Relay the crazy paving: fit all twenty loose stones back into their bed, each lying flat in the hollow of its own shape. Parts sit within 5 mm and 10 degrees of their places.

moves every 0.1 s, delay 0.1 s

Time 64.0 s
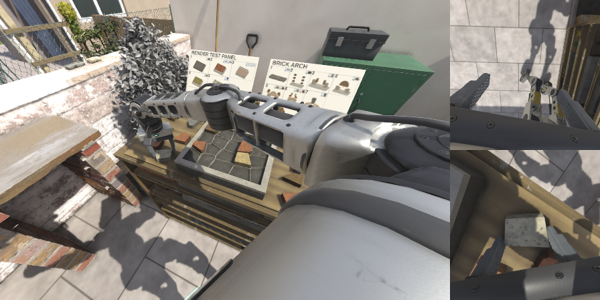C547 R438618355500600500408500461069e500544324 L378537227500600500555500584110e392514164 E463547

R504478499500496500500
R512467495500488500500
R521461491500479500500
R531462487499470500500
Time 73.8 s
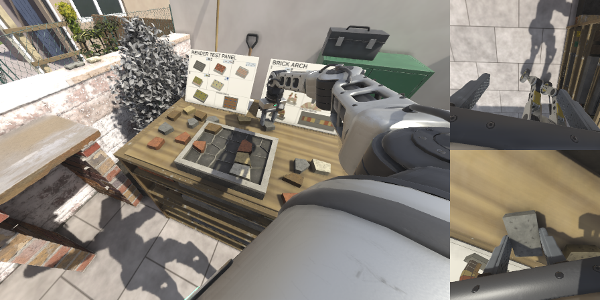C547 R554615404500600500405500470045e568539336 L378537227500600500555500584110e392514163 E463547

R474465467500488500500
R468465459500486500500
R464471455499484500500
R462479454499482500500
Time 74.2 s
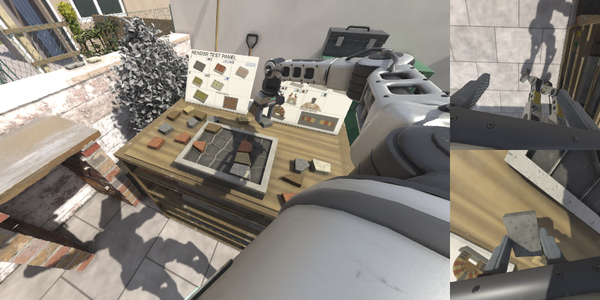C547 R543600390501600501411501454045e582531331 L378537227500600500555500584110e392514164 E463547

R462489453499482500500e506494496 Le500500500
R461496452499483500500e500495500
R461500452499482501500e495498503
R461503452499482501500
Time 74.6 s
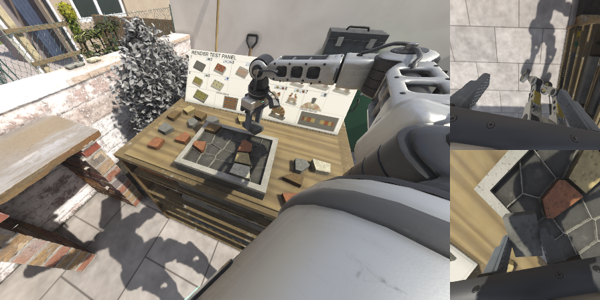C547 R527595370501600501426501433045e585528329 L378537227500600500555500584110e392514164 E463547

R461505452499482500500
R461506452499482500500
R463507455499483500500
R465507457500485500500e472501514
